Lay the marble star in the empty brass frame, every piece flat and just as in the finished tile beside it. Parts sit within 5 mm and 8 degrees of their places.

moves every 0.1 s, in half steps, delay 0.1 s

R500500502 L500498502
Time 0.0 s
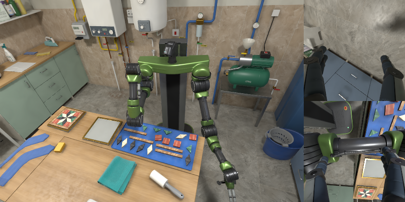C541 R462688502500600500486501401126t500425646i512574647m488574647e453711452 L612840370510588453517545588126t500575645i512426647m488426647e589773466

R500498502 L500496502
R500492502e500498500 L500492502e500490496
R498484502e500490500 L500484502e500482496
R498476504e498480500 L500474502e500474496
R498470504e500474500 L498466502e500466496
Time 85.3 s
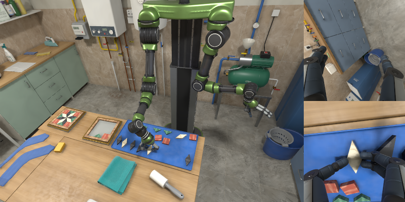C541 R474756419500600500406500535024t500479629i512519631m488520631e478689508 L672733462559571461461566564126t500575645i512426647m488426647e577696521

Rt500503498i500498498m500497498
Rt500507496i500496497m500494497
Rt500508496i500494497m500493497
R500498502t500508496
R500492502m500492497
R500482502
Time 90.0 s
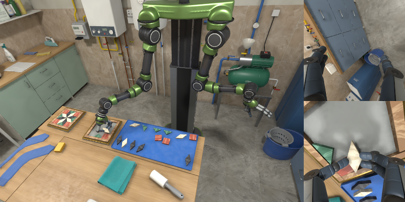C541 R389751464501600499565500576023t500480629i512519631m488520631e468694531 L672733462559571461461566564126t500575645i512426647m488426647e577696521

R502508498m500492495
R502504496
hold
hold
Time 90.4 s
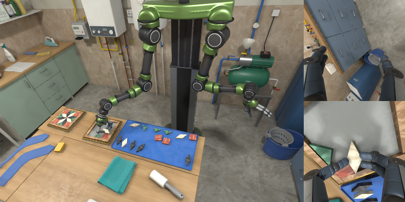C541 R389752463501600500565500576023t500480629i512519631m488520631e468694531 L672733462559571461461566564126t500575645i512426647m488426647e577696521

hold
R502498502
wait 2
R502496502t500504498i500497498m500496498
R502492502t500499500i500499500m500499500
R502486502t500498500i500502500m500502500
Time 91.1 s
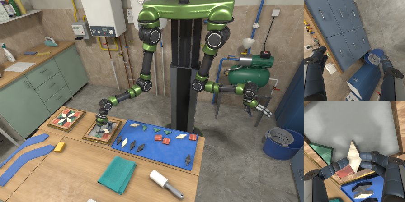C541 R389752463501600499565500576023t500479629i512519631m488520630e468694531 L672733462559571461461566564126t500575645i512426647m488426647e577696521

R504480500t500497500i500503500m500503500
R516478499500494500500t500494500i500508500m500507500
R534478496500488500500t500489500i500512500m500511500
R564476494500478500500m500509500
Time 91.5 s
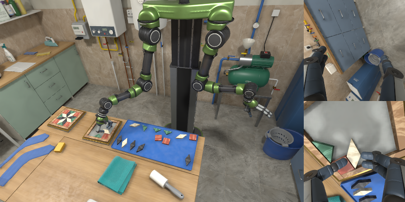C541 R390749463501600499564500577032t500475629i512524631m488524631e468694531 L672733462559571461461566564126t500575645i512426647m488426647e577696521

R594476490500468500500
R625480486500456500500
R647486480500448500500
R661494479500442500500
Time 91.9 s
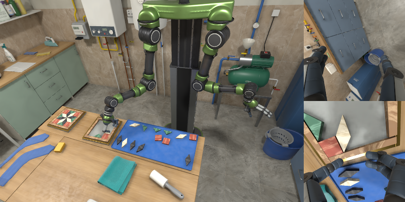C541 R409746460500600500545500589048t500467629i512532631m488532631e478697537 L672733462559571462461566564126t500575645i512426647m488426647e577696521

R665498479500442500500
R667500479500440500500
R667500477500440498500
R667500477500440498500
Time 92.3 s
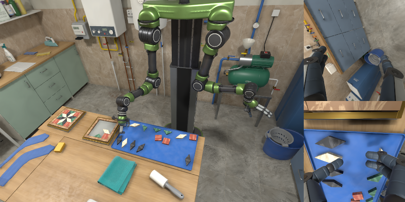C541 R436746457499600500513500599048t500467629i512532631m488532631e487698545 L672733462559571462461566564126t500575645i512426647m488426647e577696521

R667500479500440498500
R669500479500442498500
R669498479498442498500
R669500479500442498500
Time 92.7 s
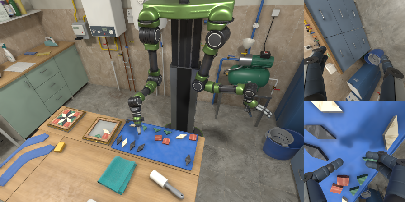C541 R460746453499600500483500599048t500467629i512532631m488532631e490698549 L672733462559571462461566564126t500575645i512426647m488426647e577696521

R667498477500440498500
R667500477500440498500
R667500477500440498500
R667500477500440498500
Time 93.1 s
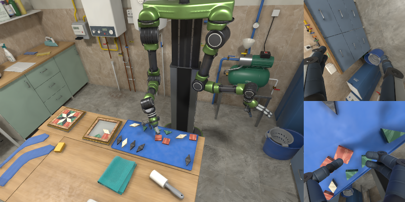C541 R491746449499600500448499585048t500467629i512532631m488532631e489698550 L672733462559571462461566564126t500575645i512426647m488426647e577696521

R669498477500440498500
R669498477500440498500
R669498477500440498500
R669500477500442498500
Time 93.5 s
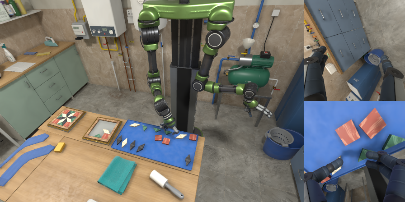C541 R514745446499600500425499566048t500467629i512532631m488532631e489698544 L672733462559571462461566564126t500575645i512426647m488426647e577696521

R665504477500442498500
R651512480500448498500
R631522481500454496500
R599528487500464498500
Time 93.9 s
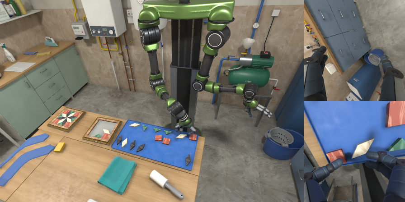C541 R540747442499600500408499539048t500467629i512532631m488532631e494696531 L672733462559571462461566564126t500575645i512426647m488426647e577696521

R570526491500476498500
R540524495500486498500
R518520499
hold
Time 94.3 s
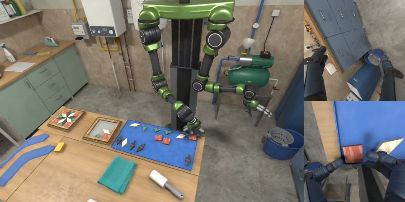C541 R552752440500600500403500526048t500467629i512532631m488532631e499694523 L673734462559571462461566564126t500575645i512426647m488426647e577696521

hold
hold
R498500502
hold
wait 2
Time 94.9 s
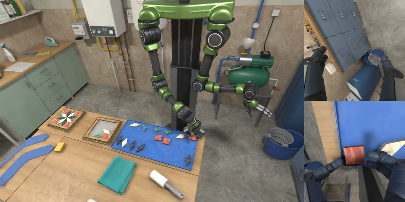C541 R552753440500600500403500526048t500467629i512532631m488532631e499694523 L672734462559571462461566564126t500575645i512426647m488426647e577696521

hold
R498498504
R496498504
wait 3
R498510500
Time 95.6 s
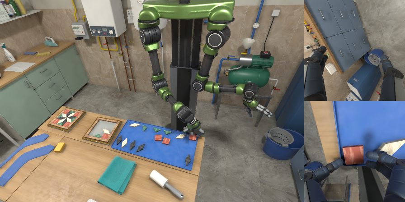C541 R552753440500600500403500526048t500467629i512532631m488532631e499694523 L672733462559571462461566564126t500575645i512426647m488426647e577696521

R498518500
R498518500
hold
hold
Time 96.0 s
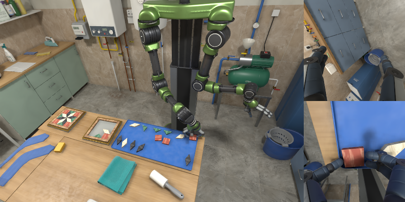C541 R552755440500600500403500526048t500467629i512532631m488532631e499694523 L672733462559571462461566564126t500575645i512426647m488426647e577696521

R498500502
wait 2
Rt500505500i500495500m500495500
hold
Rt500505500i500495500m500495500
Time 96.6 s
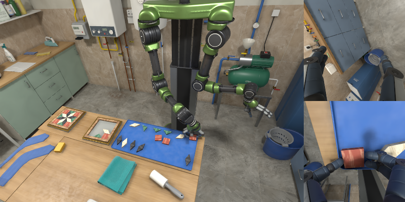C541 R552756440500600500403500526042t500470629i512529631m488529631e499694523 L672733462559571462461566564126t500575645i512426647m488426647e577696521

Rt500502500i500495500m500495500
Rt500499500i500495500m500498500
Rt500501500i500499500
Rt500504499i500498499m500498499
hold
R500496502t500505499i500497499m500497499
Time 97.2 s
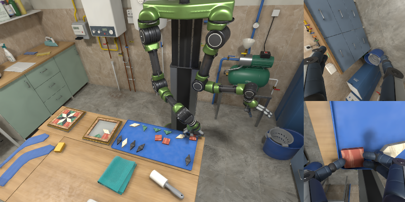C541 R552755440500600500403500526037t500473629i512526631m488526631e499694523 L672733462559571462461566564126t500575645i512426647m488426647e577696521

R500492502
R500482502t500505498i500496498m500496498
R500470502t500506498i500495498m500495498
R492466505500496500500t500507497
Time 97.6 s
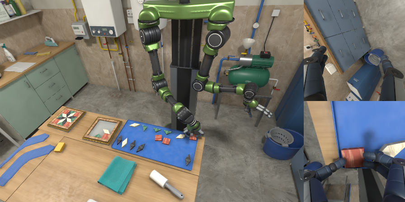C541 R552753440500600500403500526036t500473629i512526631m488526631e499694523 L672734462559571462461566564126t500575645i512426647m488426647e577696521

R478466507500488500500
R457468513500476500500t500508497i500494498m500494498
R429468521500460500500
R400472529500444502500t500509496i500493497m500493497
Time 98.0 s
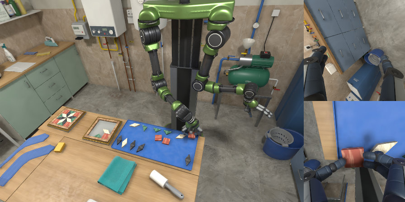C541 R546748441500600500401500515036t500473629i512526631m488526631e497695524 L673734462558571462461566564126t500575645i512426647m488426647e577696521

R374480536500428502500
R358488539500418500500
R350494542500414500500
R352490530488420503500
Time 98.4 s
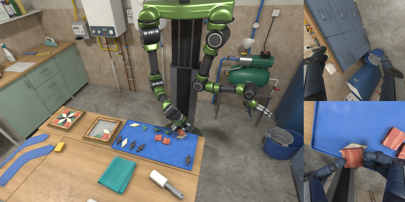C541 R528746446500600499402500478036t500473629i512526631m488526631e493696527 L672733462559571461461566564126t500575645i512426647m488426647e577696521

R358478505466438504500
R363466487449450509500
R364460477439454516500
R364460477440450528500
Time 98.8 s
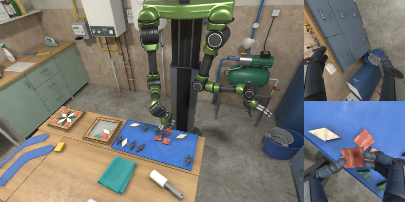C541 R502741446501597476418487444036t500473629i512526631m488526631e488697535 L672733462559571461461566564126t500575645i512426647m488426647e577696521

R369464483445446540500
R377470490455442547500
R386476498465438552500
R392482505480434555500
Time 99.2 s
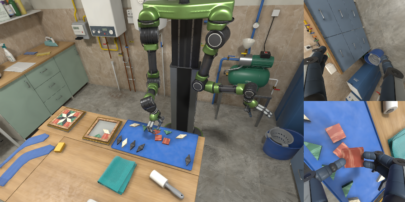C541 R484737442494587451441457432036t500473629i512526631m488526631e488698541 L672733462559571461461566564126t500575645i512426647m488426647e577696521

R397488513490432557500
R401494521502432558500
R404500528512432555500
R404506536524432553500
